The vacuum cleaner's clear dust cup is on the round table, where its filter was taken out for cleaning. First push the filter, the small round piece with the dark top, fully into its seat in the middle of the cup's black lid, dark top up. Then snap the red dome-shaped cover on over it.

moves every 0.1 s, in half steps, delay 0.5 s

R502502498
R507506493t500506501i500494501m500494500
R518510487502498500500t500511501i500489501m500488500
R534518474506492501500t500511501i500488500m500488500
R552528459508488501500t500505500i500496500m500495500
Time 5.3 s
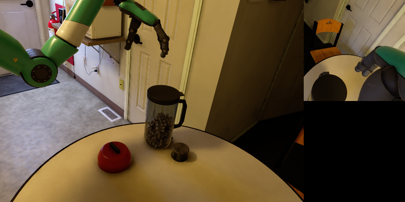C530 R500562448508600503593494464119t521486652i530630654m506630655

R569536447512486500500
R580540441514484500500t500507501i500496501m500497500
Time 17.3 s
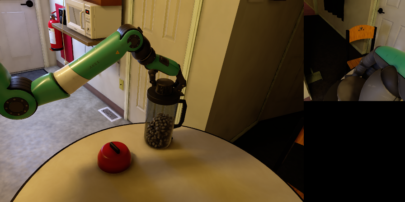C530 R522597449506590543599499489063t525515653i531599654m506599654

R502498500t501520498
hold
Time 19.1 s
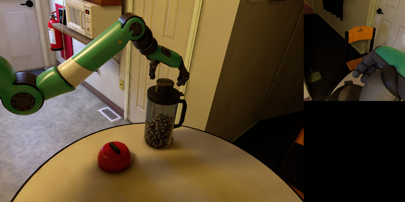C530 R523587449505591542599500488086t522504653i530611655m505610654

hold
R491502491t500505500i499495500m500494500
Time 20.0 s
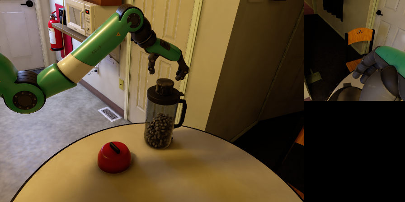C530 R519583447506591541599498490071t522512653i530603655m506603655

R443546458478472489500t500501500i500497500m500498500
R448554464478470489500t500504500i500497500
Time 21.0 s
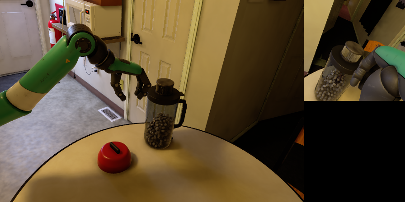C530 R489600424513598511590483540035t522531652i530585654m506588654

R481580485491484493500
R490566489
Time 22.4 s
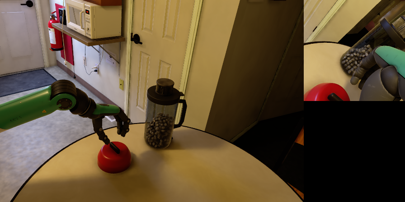C530 R477639415526596494569485571038t522529653i530587655m506588654

R502514498t500497501i500502501m500499501
Rm500498500
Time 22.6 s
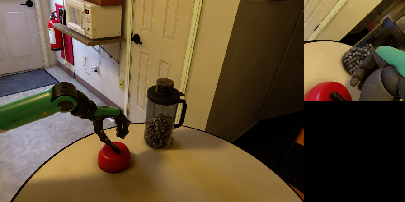C530 R477641415526596494568486572034t522531653i530585655m506586654

R502504500m500499500
hold
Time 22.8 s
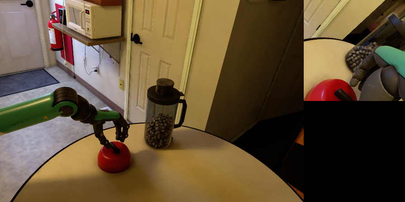C530 R476646415526596494567487573027t522536652i530581654m506585654

hold
Rt500503500i500497500m500497500
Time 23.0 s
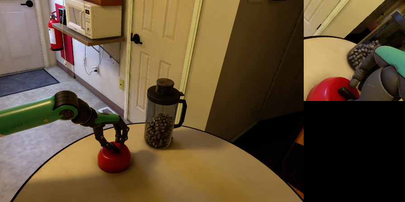C530 R476648415526596494567487573026t522537652i530581654m506585654

R502504498t500505500i500495500m500495500
Rt500505500i500495500m500495500
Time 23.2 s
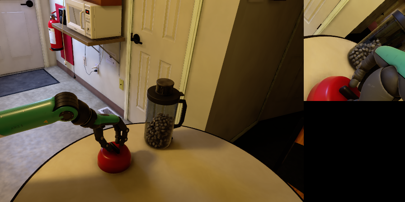C530 R476649415526596494567487573029t522534653i530583655m506583655

R500504498t500504500i500495500m500495500
R500504500t500504500i500495500m500495500
Rt499504500i500495500m500495500
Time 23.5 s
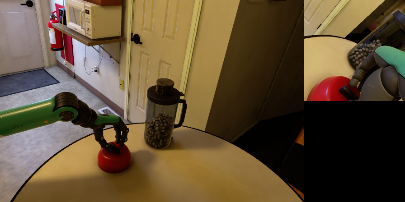C530 R476649415526596494567487573029t522533653i530583655m506583654

Rt499504500i500494500m500495500
Rt500504500i500494500m500495500
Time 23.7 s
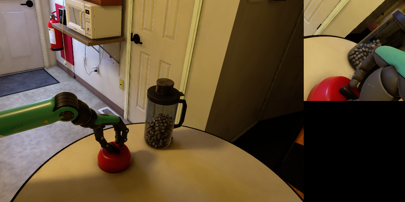C530 R477649415526596494567486573024t522536653i530580655m506581654

Rt500500499i500499500m500495500
Rt500504499i500497499m500499499
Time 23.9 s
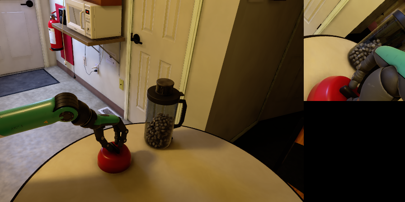C530 R476649415526596494567486573018t522539653i530577655m506578654

R502504498t501511497i500493497m500498498
Rt502517495i500490496m500497498
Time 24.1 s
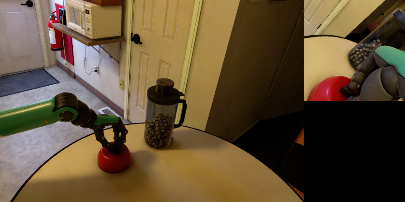C530 R476649415526596494567486573011t521542653i530574655m506573655

Rt502518494i500489496m500495498
hold
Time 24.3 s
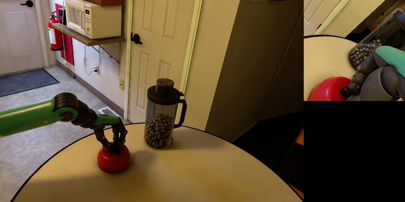C530 R476649415526596494567486573009t521542654i530571655m506571655

Ri499489496
Rt502516495
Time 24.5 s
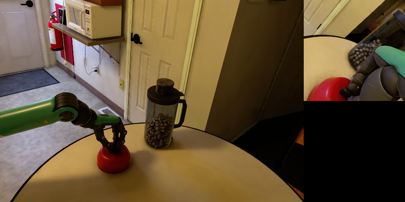C530 R476649415526596494567486573009t521542653i530571655m506570654

hold
hold
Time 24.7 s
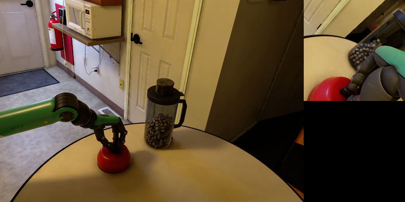C530 R476649415526596494567486573007t521543653i530571655m506571654

R502490498
R502474498
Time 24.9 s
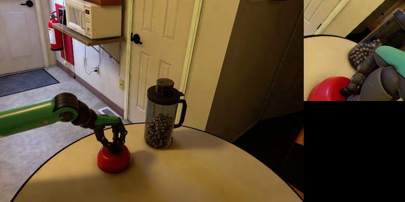C530 R476649415526596494567486573007t521544653i530571655m506571654

R502450500
R502430500500498500500
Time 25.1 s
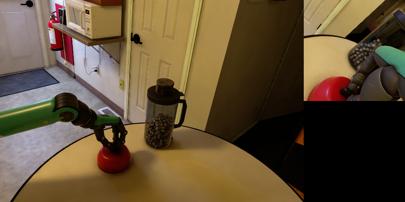C530 R476649415526596494567486573007t521544653i530571655m506571654

R502412500500492500500
R504402499500486500500
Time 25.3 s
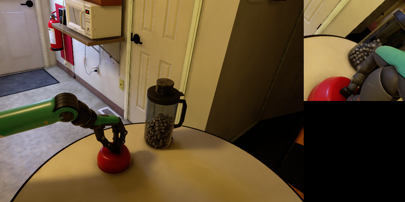C530 R476649415526596494567487573007t521543653i530571655m505571654

R508396501500482500500
R511398502500480502500
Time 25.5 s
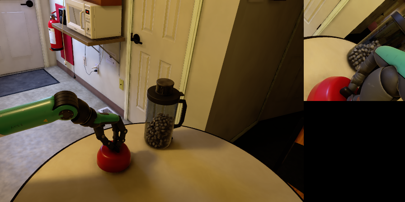C530 R476645415526596494567486573007t521543653i530571655m505571654

R513398504500480502500
R513396508500480502500
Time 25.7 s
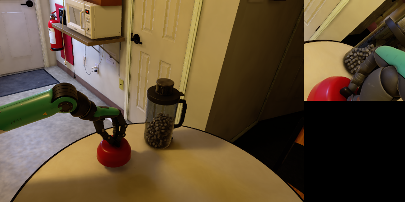C530 R476636415527596494566486574007t521543653i530571655m505571654

R516396510500478502500
R517398507500478502500
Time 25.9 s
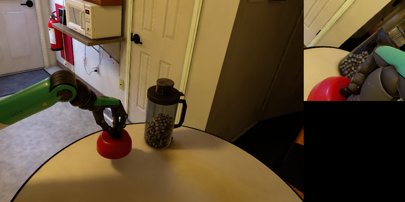C530 R477625416528596496562486578007t521543653i530571655m505571654

R520398509500478502500
R525400514500478500500
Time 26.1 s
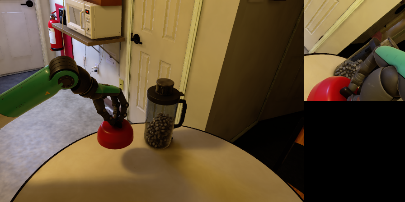C530 R478613416528596498555486582007t521543653i530571655m505571654

R536406523500478500500
R547416531500478502500
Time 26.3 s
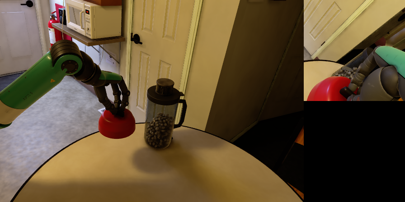C530 R479602418528596500549486586007t521543653i530571655m505571654

R561436543500478502500
R573456551500480500500
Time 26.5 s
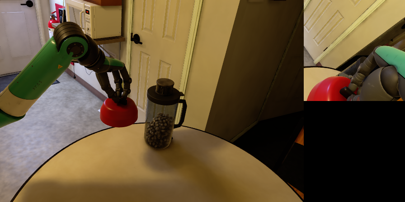C530 R480593418528596502544486589007t521543653i530571655m505571654

R580478558500480500500
R585498562502482500500
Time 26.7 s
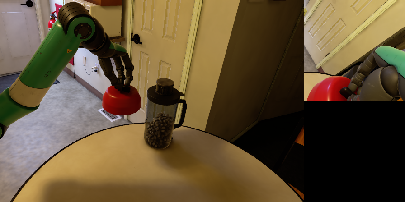C530 R482582420528596504536486592007t521543653i530571655m505571654

R582508560502484498500
R578512557502486498500
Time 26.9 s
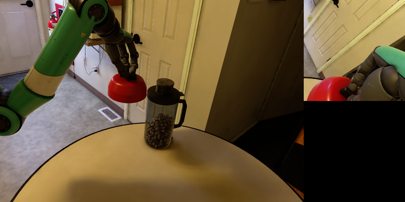C530 R489571425527596507526486596007t521543653i530571655m505571654

R566512548502490498500
R555512538502494498500
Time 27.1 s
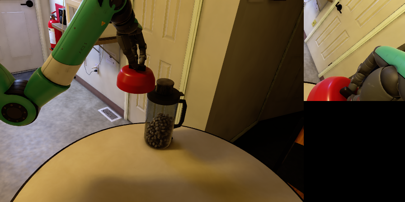C530 R497567431525596508519487597007t521543653i530571655m505571654

R536508525
R525508514
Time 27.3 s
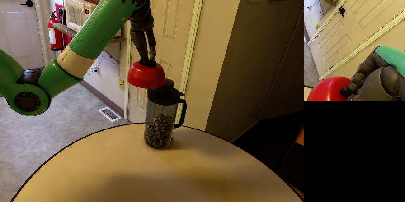C530 R504567436524597510513487598007t521543653i530571655m505571654

hold
R504504501
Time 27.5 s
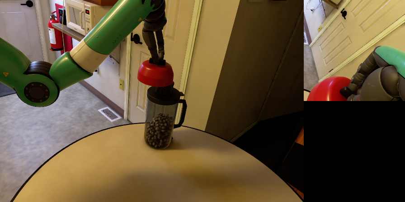C530 R512567443524597511508487599007t521543653i530571655m505571654

hold
hold
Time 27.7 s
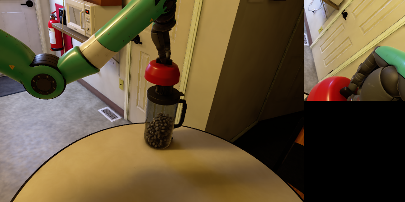C530 R518568448523597512505487599007t521543653i529571655m505571654

R502514498
R501526496
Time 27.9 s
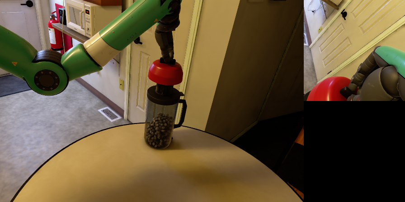C530 R521569450524596512505487599007t521543653i530571655m505571654

R501542496
R502550498
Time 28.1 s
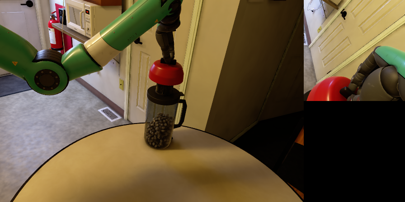C530 R521569450524596512505486599007t521543653i530571655m505571654

R504550499
R502544498
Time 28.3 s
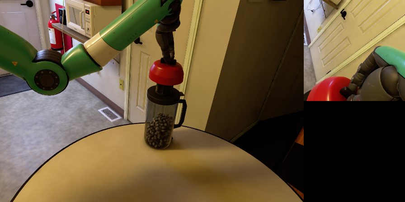C530 R521569450524596512505486599007t521543653i529571655m505571654

R502532498
R502522498
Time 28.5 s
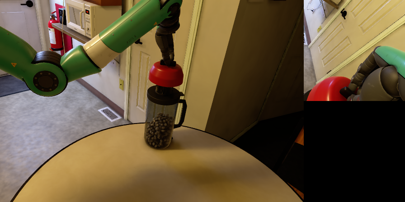C530 R521573450524596512505486599007t521543653i529571655m505571654

R502516498
R500512498
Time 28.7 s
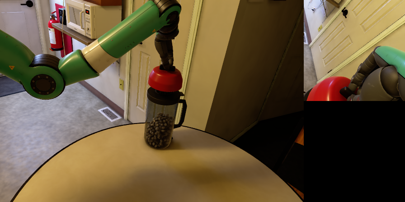C530 R521577450524596512505486599007t521543653i530571655m505571654

R500514498
R500518498
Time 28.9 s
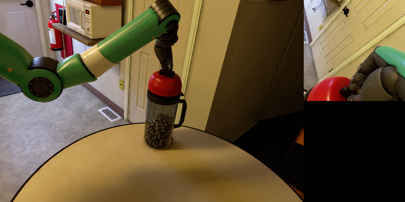C530 R521582450524596512505486599007t521543653i530571655m505571654

R499524496
R499530496
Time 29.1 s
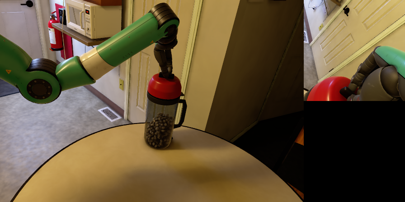C530 R521584449524596512505486599007t521543653i530571655m505571654

R497534496
R497538496
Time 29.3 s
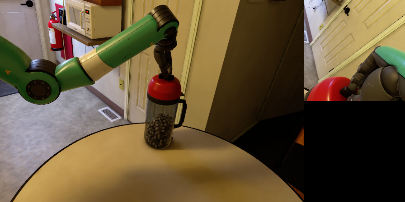C530 R521585449525596512505486599006t521544653i529571655m505571654

hold
hold
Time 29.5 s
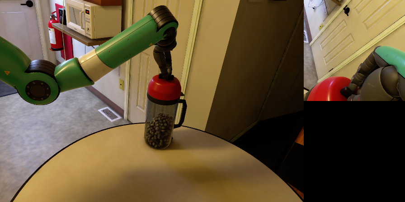C530 R521585449525596513505486599006t521544653i529571654m505571654

R500528498
R502518498
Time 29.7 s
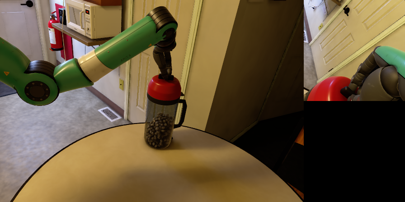C530 R520585449526596513505485599006t520544653i529571654m505571654

R504510499
R504504499
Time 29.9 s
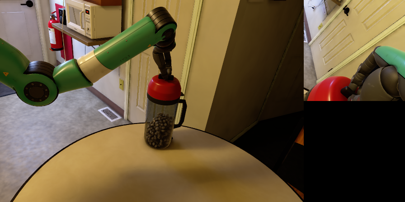C530 R520586449526596513505485599006t520544653i529571654m505571654

R504500499
R504498499
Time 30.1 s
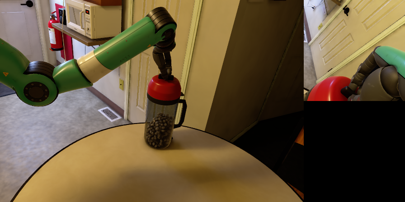C530 R520586449526596513505485599006t520544653i529571654m505571654

hold
hold
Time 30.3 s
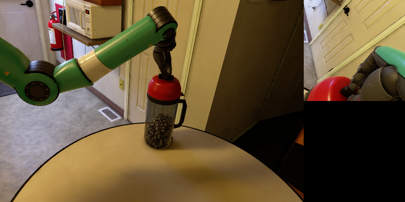C530 R521585449525596513505486599006t521544653i529571654m505571654

R502502498t501512496i500491497m501496498
Rt500504499i500497499m500499499
